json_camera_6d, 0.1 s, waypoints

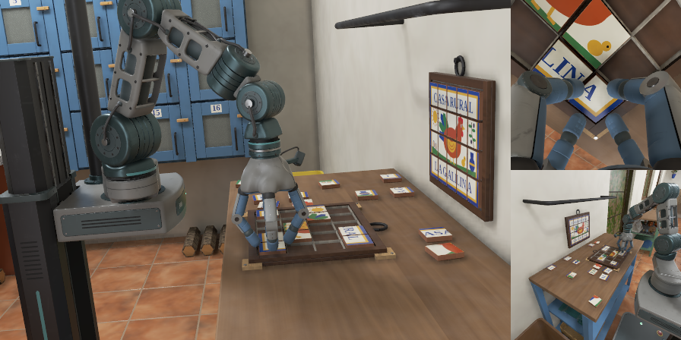R 31 128 1063, 8 97 22, 2 22 -98, 43, tips 0 -31 158, 31 0 157, 0 30 157, -31 0 157. Base. Camera 1224, -8 -97 -22
{"arm": {"position": [0.031, 0.128, 1.063], "rotation": [0.997, -0.083, 0.002, 0.020, 0.220, -0.975], "gripper": 0.043, "thumb": [0.000, -0.031, 0.158], "index": [0.031, 0.000, 0.157], "middle": [0.000, 0.030, 0.157], "ring": [-0.031, 0.000, 0.157]}, "base": [0.000, 0.000, 0.000]}

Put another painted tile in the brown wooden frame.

{"arm": {"position": [0.031, 0.114, 1.080], "rotation": [0.997, -0.078, 0.013, 0.030, 0.222, -0.975], "gripper": 0.046, "thumb": [0.000, -0.032, 0.158], "index": [0.033, 0.000, 0.158], "middle": [0.000, 0.032, 0.157], "ring": [-0.034, 0.000, 0.158]}, "base": [0.000, 0.000, 0.000]}
